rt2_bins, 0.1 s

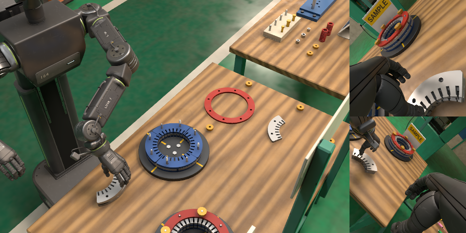R 454 -360 236, 0 0 -100, 96 29 0, 54, tips 13 6 105, 17 73 105, 4 72 106, -11 72 102, -23 75 92. L 595 -113 71, -1 1 -100, -98 -20 0, 54, tips 12 -6 105, 17 -73 106, 3 -73 105, -10 -73 102, -23 -74 92. Base. Camera 1290 -482 1172, -50 47 -72, 69 72 -1

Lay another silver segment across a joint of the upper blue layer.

0 128 128 128 128 128 128 84 128 128 128 128 128 128 128 128 128 128 128 128 128 128 128 128 128 127 128 128 128 86 128 128 128 128 128 128 128 128 128 128 128 128 128 128 128 128 128 128
